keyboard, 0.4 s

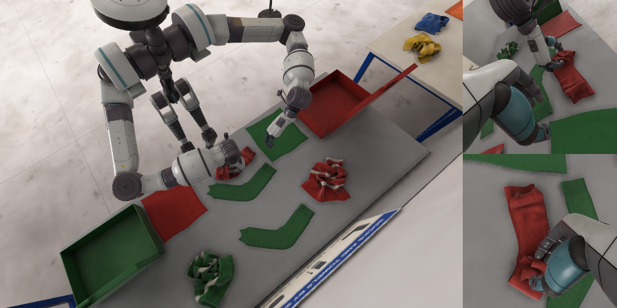R -101 1112 443, -58 82 1, 82 58 0, 33, tips 21 31 153, 30 85 154, 6 85 154. L 146 998 551, 1 100 0, 67 -1 74, 45, tips 21 -25 153, 30 -90 154, 6 -91 154. Base. Camera 1988, -6 90 42, 100 7 0

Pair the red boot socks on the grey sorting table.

R> d10 r25 x1
